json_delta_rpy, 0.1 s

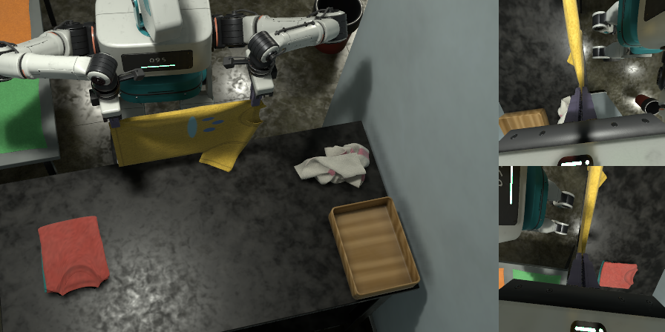R 348 -130 307, 0 0 -100, 99 10 0, 3. L 311 263 305, 0 0 -100, -99 -10 0, 4. Base. Camera 1238 7 1882, -41 12 -90, 13 99 7

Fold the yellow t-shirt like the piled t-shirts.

{"right": {"position": {"x": -8.7, "y": -0.2, "z": 6.6}, "rotation": {"roll": 0.0, "pitch": 0.1, "yaw": -0.4}, "grip": 0.00}, "left": {"position": {"x": -7.6, "y": 0.2, "z": 7.2}, "rotation": {"roll": 0.0, "pitch": -0.2, "yaw": -0.2}, "grip": 0.01}}
